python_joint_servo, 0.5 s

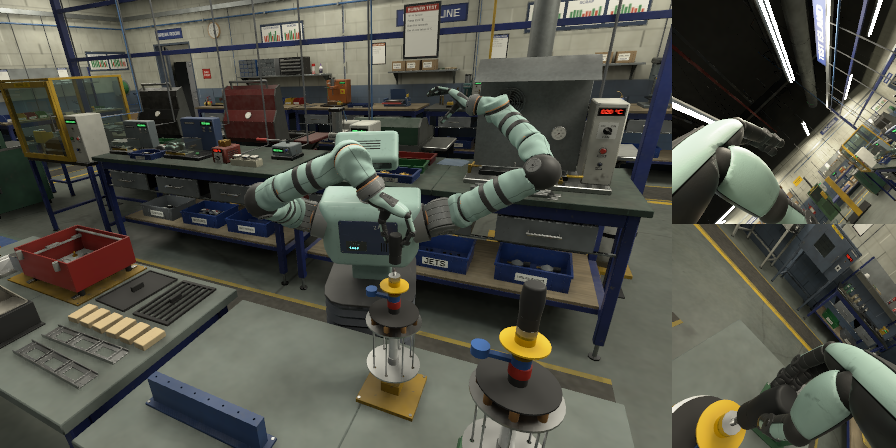R joints 124 35 -59 77 138 -91 30, 455 103 445, 0 0 -100, 26 96 0, 24, tips 13 20 104, 20 56 105, 5 58 105. L joints 137 81 15 114 156 -49 74, -151 209 661, -38 -78 -50, 25 43 -87, 81, tips 13 10 103, 18 -89 104, 3 -90 105. Torso joints 184. Base. Camera 1229 134 812, -90 -19 -39, -19 98 -4
right.servo_j([2.171, 0.607, -1.035, 1.343, 2.404, -1.590, 0.529])
right.gripper.move(0.024)
right.move_thumb(0.013, 0.020, 0.104)
right.move_index(0.020, 0.056, 0.105)
right.move_middle(0.005, 0.058, 0.105)
left.servo_j([2.399, 1.413, 0.263, 1.997, 2.722, -0.858, 1.298])
left.gripper.move(0.081)
left.move_thumb(0.013, 0.010, 0.103)
left.move_index(0.018, -0.089, 0.104)
left.move_middle(0.003, -0.090, 0.105)
torso.move(0.184)
base.move(0.000, 0.000, 0.000)

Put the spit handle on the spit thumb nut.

right.servo_j([2.166, 0.605, -1.035, 1.342, 2.407, -1.589, 0.527])
right.gripper.move(0.009)
right.move_thumb(0.014, 0.036, 0.100)
right.move_index(0.019, 0.049, 0.103)
right.move_middle(0.005, 0.050, 0.102)
left.servo_j([2.399, 1.414, 0.263, 1.996, 2.723, -0.858, 1.299])
